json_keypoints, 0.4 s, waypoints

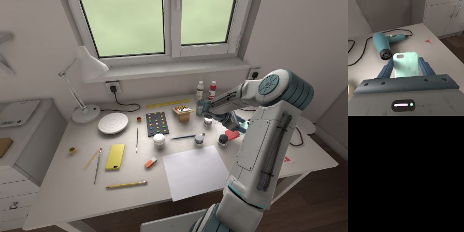R 476 -331 844, -19 -85 -49, -98 22 0, 69. Base. Head -11 42. Camera 5 134 1421, 72 -14 -67, -20 -98 0
{"arm": {"points": [499.6, -228.7, 902.9, 519.7, -340.7, 844.3, 432.8, -321.0, 844.6]}, "base": [0.0, 0.0, 0.000], "head": [-0.197, 0.740]}

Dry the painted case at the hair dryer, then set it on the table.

{"arm": {"points": [498.5, -227.3, 903.1, 523.3, -337.6, 844.5, 439.1, -323.8, 844.9]}}
